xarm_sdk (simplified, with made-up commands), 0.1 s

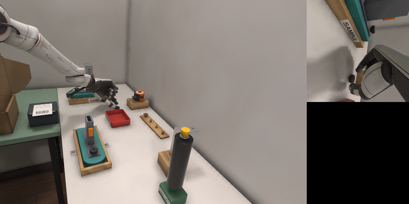R 796 298 36, 50 -49 -72, 69 72 -1, 23, tips 21 35 176, 22 98 178, 9 62 105, -14 57 94, -30 55 85. Base. Camera 252 -506 494, 68 62 -40, 70 -71 10
arm.set_servo_cartesian([795.8, 298.4, 35.6, -178.9, 44.1, 137.1])
arm.set_gripper_position(146)
arm.move_thumb(21.2, 35.4, 176.4)
arm.move_index(21.7, 98.5, 178.1)
arm.move_middle(8.9, 61.6, 105.3)
arm.move_ring(-13.7, 56.9, 93.8)
arm.move_little(-30.4, 55.3, 84.5)
base.move(0.0, 0.0, 0.0)

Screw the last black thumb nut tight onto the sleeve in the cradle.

arm.set_servo_cartesian([803.2, 290.9, 23.1, -179.2, 43.7, 139.9])
arm.set_gripper_position(115)
arm.move_thumb(21.2, 38.3, 176.5)
arm.move_index(21.6, 93.5, 178.1)
arm.move_middle(8.7, 62.3, 105.1)
arm.move_ring(-13.7, 56.9, 93.9)
arm.move_little(-30.2, 55.3, 84.6)
